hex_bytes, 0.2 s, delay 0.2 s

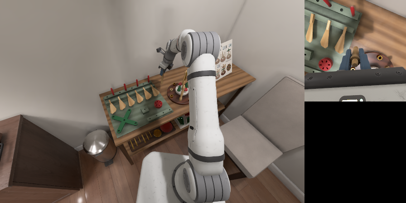R 75 585 718, -21 97 15, 60 0 80, 17. Camera 776, 0 79 61, 100 0 0

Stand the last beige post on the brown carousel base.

6D488983C7F680981BE9D
